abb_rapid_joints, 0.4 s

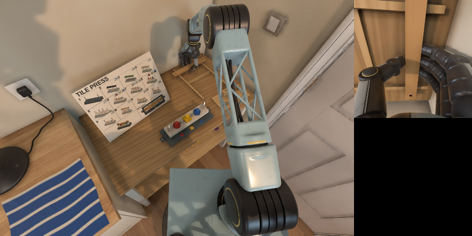R joints -9 63 -1 63 3 51 -31, 925 140 828, 5 4 -100, 79 61 6, 27, tips 0 -27 175, 30 23 178, 0 23 178, -30 23 178. Torso joints 510. Base. Head 1 59. Camera 9 205 1646, 52 1 -85, 2 -100 0
MoveAbsJ [-9.1,62.6,-0.9,63.5,3.3,50.9,-31.1], vmax, fine, tool0;
g_MoveTo 26.8;
Set_thumb [0.0,-26.8,175.4];
Set_index [30.3,23.4,177.7];
Set_middle [0.0,23.3,178.0];
Set_ring [-30.3,23.4,177.7];
Set_torso [509.6];
Set_base [0.0,0.0,0.0];
Set_head [1.3,58.6];

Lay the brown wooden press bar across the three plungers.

MoveAbsJ [-9.7,55.8,-0.7,74.1,3.2,47.0,-30.6], vmax, fine, tool0;
g_MoveTo 11.8;
Set_thumb [0.0,-8.3,169.1];
Set_index [30.3,13.9,175.0];
Set_middle [0.0,13.7,175.2];
Set_ring [-30.3,14.0,175.0];
Set_base [-0.2,0.0,0.0];
Set_head [1.3,58.7];
